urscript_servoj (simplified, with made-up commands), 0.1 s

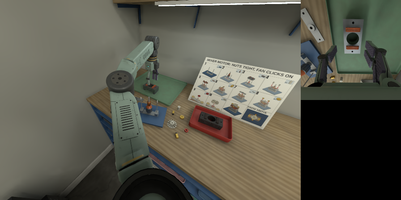R joints -28 106 90 49 77 101 -80, 886 27 964, -1 -1 -100, 85 -53 0, 74. Torso joints 614. Base. Head 3 42. Camera 240 4 1350, 74 4 -67, 5 -100 0
servoj([-0.4834, 1.8562, 1.5625, 0.8485, 1.3519, 1.7670, -1.3955])
rq_move(98)
set_torso([0.614])
set_base([0.000, 0.000, 0.0000])
set_head([0.0522, 0.7325])

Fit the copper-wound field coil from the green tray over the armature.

servoj([-0.4701, 1.8559, 1.5703, 0.8138, 1.3638, 1.7643, -1.3704])
